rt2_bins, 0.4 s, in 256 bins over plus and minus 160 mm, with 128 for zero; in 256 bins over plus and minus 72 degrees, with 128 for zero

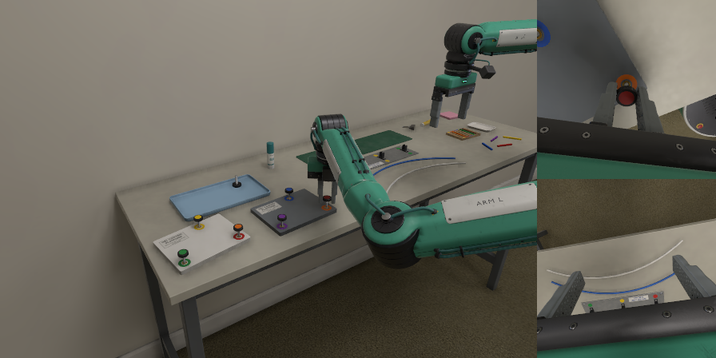R 575 56 241, 0 0 -100, 0 100 0, 110. L 679 389 43, 0 0 -100, -62 -79 0, 24. Camera -41 1001 590, 77 -45 -46, -52 -85 -3

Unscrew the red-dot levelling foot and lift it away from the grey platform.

0 128 128 128 128 128 128 0 128 128 128 128 128 124 165
